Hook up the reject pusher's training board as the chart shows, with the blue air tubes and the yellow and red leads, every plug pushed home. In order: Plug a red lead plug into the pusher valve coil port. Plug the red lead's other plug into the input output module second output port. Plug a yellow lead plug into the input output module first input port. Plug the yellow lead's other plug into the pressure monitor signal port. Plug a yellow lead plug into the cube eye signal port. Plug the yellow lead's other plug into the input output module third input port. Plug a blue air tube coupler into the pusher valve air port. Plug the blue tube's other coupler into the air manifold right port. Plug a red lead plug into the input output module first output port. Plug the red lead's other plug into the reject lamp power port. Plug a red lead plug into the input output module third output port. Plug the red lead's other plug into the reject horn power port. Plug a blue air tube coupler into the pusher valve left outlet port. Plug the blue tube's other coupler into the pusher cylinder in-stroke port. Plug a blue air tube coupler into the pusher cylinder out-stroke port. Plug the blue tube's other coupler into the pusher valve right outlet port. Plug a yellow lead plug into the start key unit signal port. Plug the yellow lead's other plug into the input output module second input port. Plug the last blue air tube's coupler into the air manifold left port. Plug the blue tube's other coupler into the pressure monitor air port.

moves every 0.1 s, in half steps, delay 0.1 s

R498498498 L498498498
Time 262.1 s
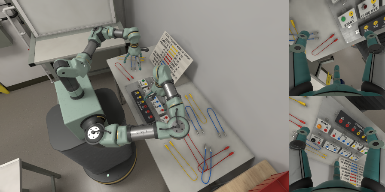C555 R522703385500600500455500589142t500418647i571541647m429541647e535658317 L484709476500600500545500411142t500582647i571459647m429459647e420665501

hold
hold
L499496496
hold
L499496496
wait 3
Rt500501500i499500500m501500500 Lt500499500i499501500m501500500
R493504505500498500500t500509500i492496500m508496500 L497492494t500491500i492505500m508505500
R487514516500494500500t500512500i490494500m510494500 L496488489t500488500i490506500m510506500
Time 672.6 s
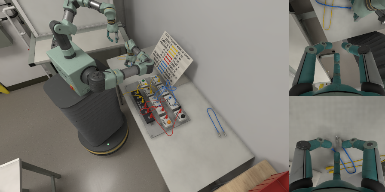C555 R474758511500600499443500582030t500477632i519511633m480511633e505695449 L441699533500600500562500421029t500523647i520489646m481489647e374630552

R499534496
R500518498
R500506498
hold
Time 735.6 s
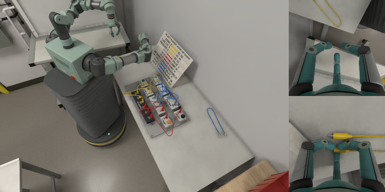C555 R501765549500600500417500556010t500487630i511504630m487507631e502694479 L437704559500600500471500404029t500523647i520489647m480489647e368652576

Ri493500497
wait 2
R499494496
R499488496
R499480496
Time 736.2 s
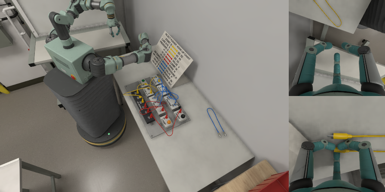C555 R501765549500600500417500556011t500487631i511504630m487507631e502694479 L437704559500600500471500404029t500523647i520489647m480489647e368652576

R498468498
R496450499 L498498498500500498500
R492434499500498500500i493500497m510493493 L494498499499502494500
R478414502499498504500 L486500498497510472500
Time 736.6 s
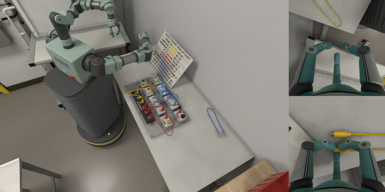C555 R501761549500600500417500556011t500487631i511504630m487507631e503692479 L437704559500600500471500404029t500523647i520489647m480489647e368652576

R458404505495496509500 L476502500498518450500
R441410508491492516500 L470508503497526425500
R427424512488490522500 L468514503499528413500
R423442513484488527500 L474520502502530406500
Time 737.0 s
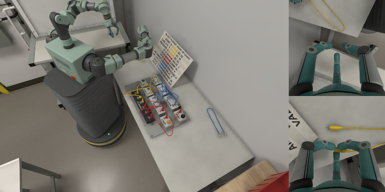C555 R496747549496600498416498555010t500487631i510505630m486507631e503683480 L435704559523597498463506407029t500523647i520489647m480489647e355660581

R423454513485486531500 L482526499506528404500
R423464513486484535500i493501497 L497534496510526405500
R425472511486484537500 L511544494512522407500
R427478510486486537500 L537560492512516417500
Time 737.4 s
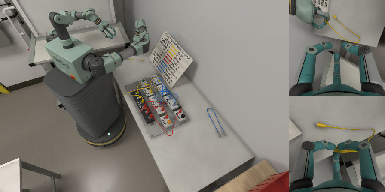C555 R483739552480597489413488549010t500487631i510505630m486507632e498679487 L433708560569572492458530414029t500523647i520489647m480489647e328684583

R433482509488488535500m511493492 L559574490511512431500
R446486507491490528500 L579580487508508454500
R464492504493492519500 L587576485506504475500
R482496499496496511500 L577560485
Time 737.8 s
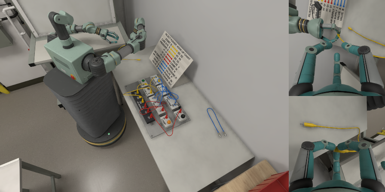C555 R471736554463590479414474543010t500487631i510505630m486506632e491679495 L442719559591539488468551420029t500523647i520489647m480489647e320708576

L561544488
R495498495 L539526489
R495496497500500502500 L521514494
Rm512493491
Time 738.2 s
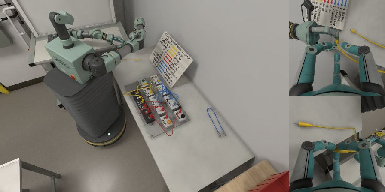C555 R469735554459588477414471542010t500487631i510505630m486506632e489680497 L453727557593535488470553421029t500523647i520489647m480489647e329717574

L502500498
R499498496
hold
hold
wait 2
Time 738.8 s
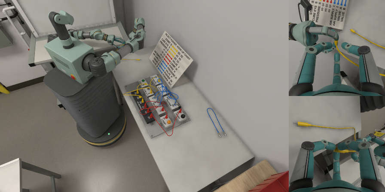C555 R468735554458588477414470542010t500487631i510505630m486506631e489680497 L454728557593535489470553421029t500523647i520489647m480489647e330718574

R499498494i494501498 L501496496
hold
hold
R499498494
hold
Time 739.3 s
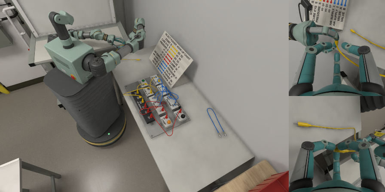C555 R468735554458588477414470542010t500487631i510505631m486506631e489680497 L454728557593535489470553421029t500523647i520489647m480489647e330718574

hold
hold
L513502496500502498500
Rt499503498m513493490 L526508496497504496500
L541514493497504496500
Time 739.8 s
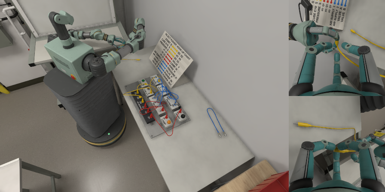C555 R468735554458588477414470542010t500487631i510505631m486506631e489680497 L455728557593535488470553421029t500523647i520489647m480489647e331718574

L548516494497502496500
L543514493
R499496496 L533510492
L519504493
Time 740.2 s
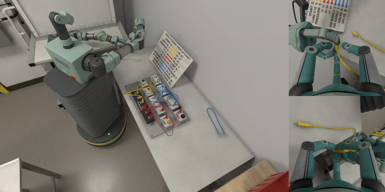C555 R468736554458588477414470542010t500487631i510505631m486507631e489680497 L463731556593533486470553420029t500523647i520489647m480489647e337720573

L507500495500500500500
Ri494502498m512494491 Lm500499500
Lt500495500i496502500m504501500
Lt500488500i490506500m510505500
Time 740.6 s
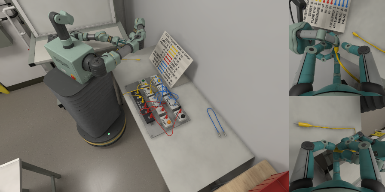C555 R469735554458588477414470542011t500487631i510505631m486506631e489680497 L464732556593533486470552420029t500522647i519489647m480490646e339721573

Lt500492497i491505496m509504496
Lt500497500i498501500m502500500
Lt500498499i498501499m502500499
Lt500489495i486508492m514507493
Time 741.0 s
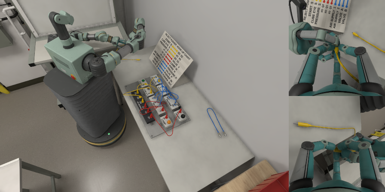C555 R468735554458588477414470542011t500487631i510505631m486506631e489680497 L464732556594533486470552420013t500514646i513492646m487493645e340721573

Lt500479488i475515482m525514483
Lt500479487i473516479m526515480
hold
hold
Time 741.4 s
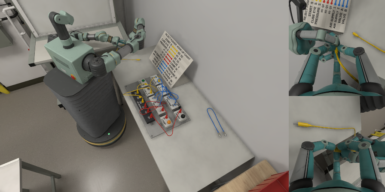C555 R468735554458588477414470542010t500487631i510505631m487507631e489680497 L464732556594533486470552420006t500510645i510494645m490494644e340721573

Rt500502499i497501499m506496496 Lt500482490i477514483m523513484
Rt500499500i499500500m501500500 Lt500484491i479513485m521512486
Rt500498500i501501500m499501500
Rt500497500i502502500m498501500 Lm521512485
Rt500496500i503503500m497501500
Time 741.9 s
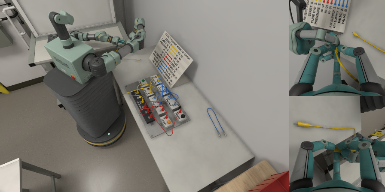C555 R468735554458588477414470542014t500486631i512505632m485508632e489680497 L464732556593533486470552420007t500510645i510494645m490494645e340721573

Rt500493501i507505500m495503500
Rt500493502i508506501
Ri508506501m498502500
Rt500498501i506505501m500501501
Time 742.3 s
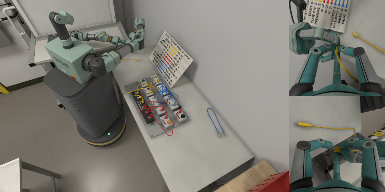C555 R469735554458588477414470542027t500478632i518510632m480510632e489680497 L464732556593533486470552420007t500510645i510494645m490494645e339721573

Ri504504501
R503500495 L496496499
R511502494i500502501 L488492500
R525502490502498498500i498500501 L474490504500500502500
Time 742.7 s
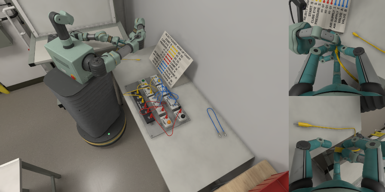C555 R469735554458588477414470542032t500477633i523514632m481511633e489680497 L464732556593533486470552420007t500510645i510494645m490494645e339721573

R538494485504496497500i497498500 L463490510501500504500
R543484480511484494500 L461502521498496514500
R540474475523468490500 L469518534499492529500
R533470470533450482500i499499500 L483534543498488545500
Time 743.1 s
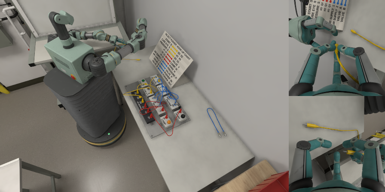C555 R475735552461589478412471537030t500477633i521512633m481511633e491679495 L458731559592536487468551420007t500510645i510494645m490494645e335718574

R529470469539438477500i499499500 L495542552498484557500
R525474467540432475500 L499548553496482561500t500481489i476514482m524514482
R521476468536430474500 L501548553499480563500t500479487i473516479m527515479
R517480471532434472500 L500544549500480559500t500477484i471517475m529517475
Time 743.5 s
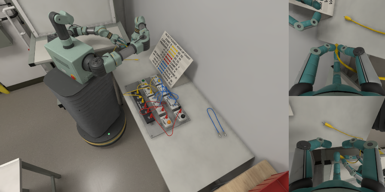C555 R480731548479597488402478499030t500477633i520512633m481511633e499673486 L457740568578563493462539416006t500510645i510494645m490494645e340709578

R514484475524440474500e524482461 L503536540501482551500
R509488480519452479500e516488475 L501528532501484540500
R508490485511462484500e509492484 L502522524501488532500i471517476
R504492489508476488500 L501514516502492522500
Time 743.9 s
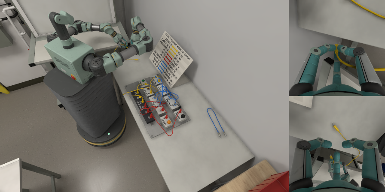C555 R483729545495600498407495465029t500477633i520511633m481511633e505670478 L457747575557582500461527412006t500510645i510494645m490494644e351700581

R501496492505486493500 L499506508t500482489i476514482m524514482
R499496494501494496500 Lt500485491i479512485m521512485
L498498500502498502500
R498496498
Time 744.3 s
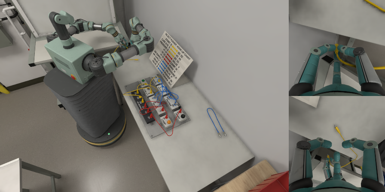C555 R484728543500600500410500457029t500477633i520511633m481511633e506669476 L457749577551586502461525411006t500510645i510494645m490494645e356697581

hold
hold
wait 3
R498498500
hold
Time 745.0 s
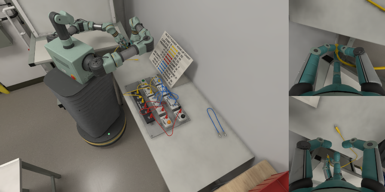C555 R484728544500600500410500457029t500477633i520511633m481511633e506668476 L457749577551586503462526411006t500510645i510494645m490494645e356697581

hold
hold
R500510498
R500526498500498500500
R502556498500496500500 L498498498
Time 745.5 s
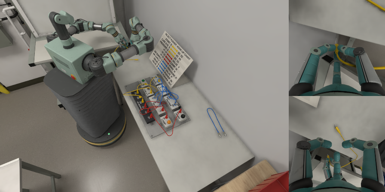C555 R484728544500600500410500457029t500477633i520511633m481511633e505669477 L457749577551586503462526411006t500510645i510494645m490494645e356697581

R504584497500494500500
R506606497500494500500
R506616497500494500500
R506610499 L498496498
